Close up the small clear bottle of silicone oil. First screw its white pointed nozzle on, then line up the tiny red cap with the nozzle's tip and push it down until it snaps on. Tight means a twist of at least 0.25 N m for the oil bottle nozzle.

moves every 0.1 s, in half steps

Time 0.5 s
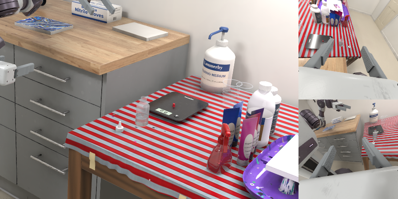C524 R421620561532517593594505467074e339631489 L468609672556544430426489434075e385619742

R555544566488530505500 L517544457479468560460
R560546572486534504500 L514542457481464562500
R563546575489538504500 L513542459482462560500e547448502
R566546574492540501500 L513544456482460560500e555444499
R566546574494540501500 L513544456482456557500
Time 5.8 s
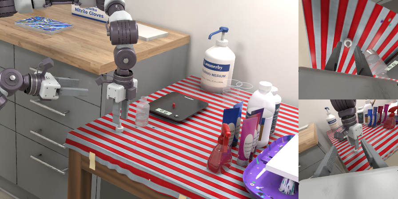C524 R460652604588518544545500411070e354677541 L489687615500600500554500584036e471588666

L497542497
L496532499
L497522500
L497512500
hold
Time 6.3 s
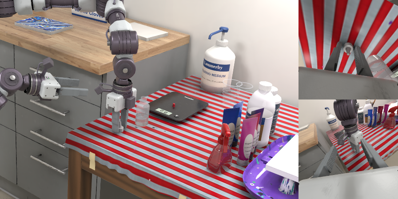C524 R460652604588517545545500411070e354677541 L489694615500600500554500584036e471593664

hold
hold
L498498499501500498464
hold
L497498500
hold
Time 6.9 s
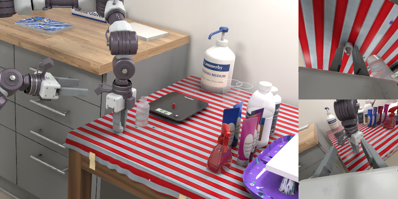C524 R460652604588517545545500411070e354677541 L489694615500600501554499584025e471593664

hold
hold
hold
hold
L500480500
L502458501e497474503
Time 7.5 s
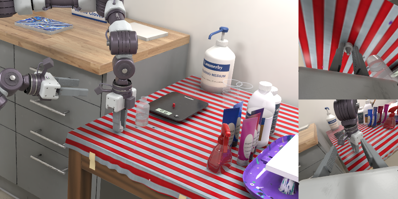C524 R460652604588517545545500411070e354677541 L489693615500600500554500584024e471593664

L505434504500496500500e495460509
R496496499 L508420509500494500500e493456512
L517404511500492500500e491452511
L524398515500490500500e488442505
L542410524500482500500e487442500
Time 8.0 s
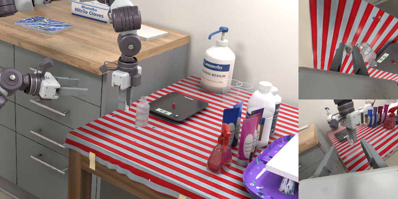C524 R460652604588517545545500411070e354677541 L492676617500600500550500587024e469581668

L562434535500476500500e491462495
L572464541500472500500e498486490
L570488541500474500500
L559504535501478498500
L545508527501482498500
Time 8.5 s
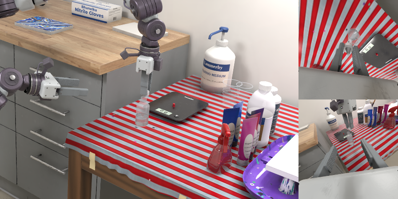C524 R460652604588518544545500411070e355677541 L510665626499600499529501596024e468577667

L532508518501486498500
L520508511501492498500
L509504505
hold
hold
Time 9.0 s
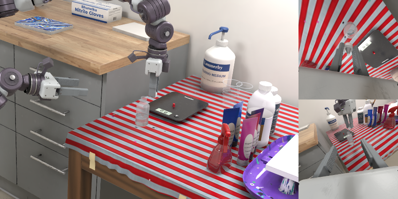C524 R460652604588517545545500411070e355677541 L515667629500600500523500597024e469578665

hold
hold
L486498501
L476498504
L469500506
L468502507
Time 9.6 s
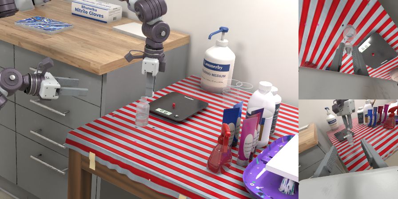C524 R460652604588517545545500411070e355677541 L512667630500600500523500597024e468578668

L472504506499498502500
L479504504
L486504501
L490502502
L494502501
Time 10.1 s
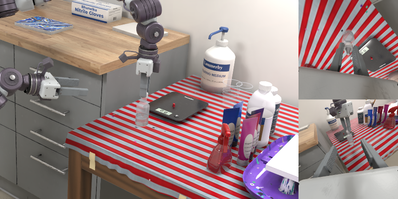C524 R460652604588517545545500411070e355677541 L508668631500600500522500598024e468579673

L497504500
L497506500
L497508500
hold
L497506500
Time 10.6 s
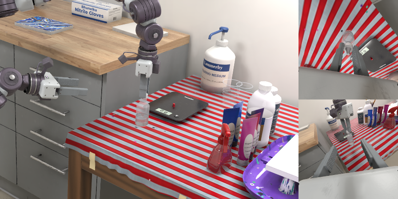C524 R460652604588517545545500411070e355677541 L508669631500600500522500598024e468580673

hold
hold
L497500500
L497496500
L498494499
hold
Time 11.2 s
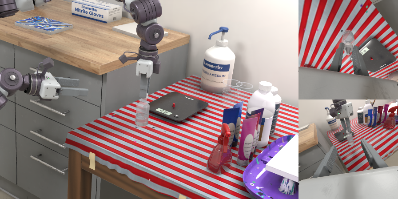C524 R460652604588517545545500411070e355677541 L508669631500600500522500598024e468580672

L497496500
L497500500
L497504500
L497508500
hold
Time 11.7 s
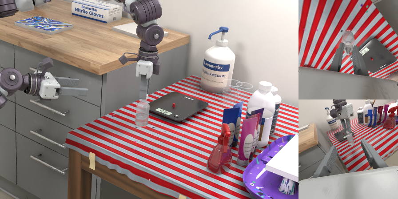C524 R460652604588517545545500411070e355677541 L508670631500600500522500598024e468580672

hold
hold
L496504499
L496512499
L497512500
L497510500500504500500
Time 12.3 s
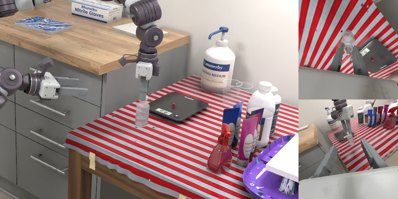C524 R460652604588517545545500411070e355677541 L508671631500600500522500598024e468581672

L497510500500524500500e500498497
R500500500 L497510500500548500500e499494494
L497512500500572500500e499494494
L497512500500588500500e499494494
L499512502500602500500e501496493
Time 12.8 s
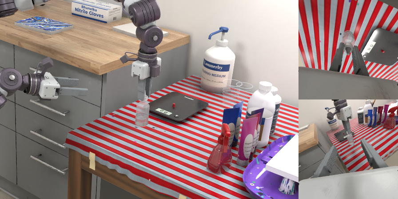C524 R460652604588517545545500411070e355677541 L508671631500600500563500578024e468579671

L499512502500610500500e501506498
L499512502500614500500e503508497
L499512502500616500500e503510500
L499512502500616500500
L499512502500610500500e503512500
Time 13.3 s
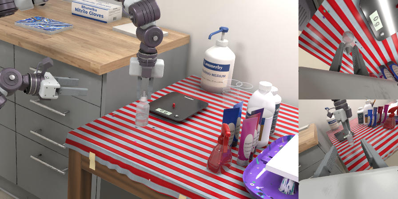C524 R460652604588517545545500411070e354677541 L508671631500600500600500491024e468578671

L499512502500570500500e503514500
L499510502500530500500
hold
hold
R515506507 L497494500
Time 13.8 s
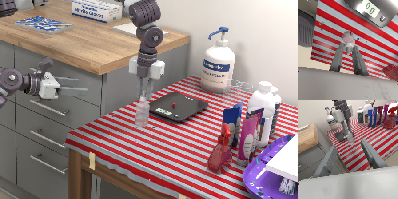C524 R460652604588517545545500411070e355677541 L508671631500600500592500461024e468579671

R534514518 L497474500
R554520529 L493444496
R562522535 L484424492
R566526536 L467428481
R567528534498502499500 L454444470
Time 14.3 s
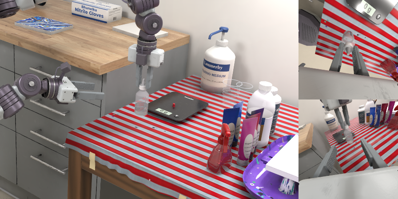C524 R474657611588517545545500411070e362676549 L505659629500600499592499461024e466573673

R561524529 L451468468e492472491
R549520525 L456482469e492472488
R536514519 L462492477e496482489
R524510515e524486509 L473494483
R512504507e517488498 L485496493
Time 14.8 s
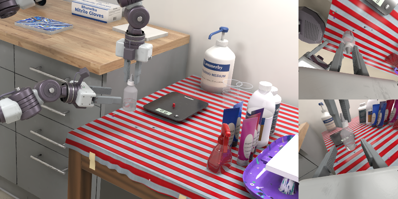C524 R486662617588517544545500411070e370673556 L496655623500600500592500461024e464567672

Re508494496
hold
hold
R511502506500500500488e517488498 L496498499
R527504514e535474495
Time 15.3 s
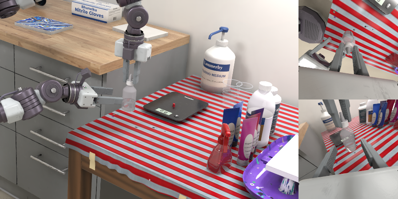C524 R488663618588517544545500411069e372672555 L495655622500600500592500461024e464567672

R543506523e551460495
R548510524e552458506
R546510522e548460514
R538506520e543462514
R529502516
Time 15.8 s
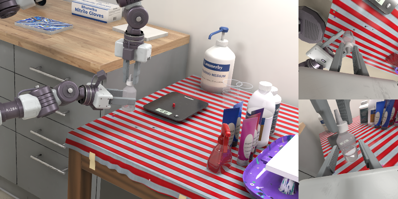C524 R499665623588517544545500411058e384662557 L496655622500600500592500461024e464567672

R518502510
R508500506
hold
hold
R497498497500500500460
